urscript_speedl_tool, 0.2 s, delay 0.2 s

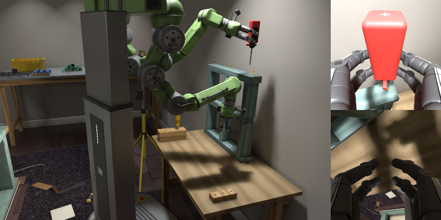R 313 517 1256, -6 98 20, -17 19 -97, 20, tips 19 -19 147, 18 18 147, -18 18 146, -18 -18 146. L 440 49 1332, 93 35 4, 4 1 -100, 35, tips 18 24 146, 18 -27 146, -18 -26 146, -18 25 146. Base. Camera 743, 0 31 95, 100 -1 0

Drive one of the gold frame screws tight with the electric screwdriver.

speedl(in_tool([0.000, 0.000, 0.000, 0.00, 0.00, 0.00]), a=5) # right
rq_move(214) # right
set_thumb([0.000, 0.000, 0.000]) # right
set_index([0.000, 0.000, 0.000]) # right
set_middle([0.000, 0.000, 0.000]) # right
set_ring([0.000, 0.000, 0.000]) # right
speedl(in_tool([-0.020, 0.004, 0.010, -0.05, -0.02, -0.01]), a=5) # left
rq_move(214) # left
set_thumb([0.000, 0.000, 0.000]) # left
set_index([0.000, 0.000, 0.000]) # left
set_middle([0.000, 0.000, 0.000]) # left
set_ring([0.000, 0.000, 0.000]) # left
set_base([0.000, 0.000, 0.00])
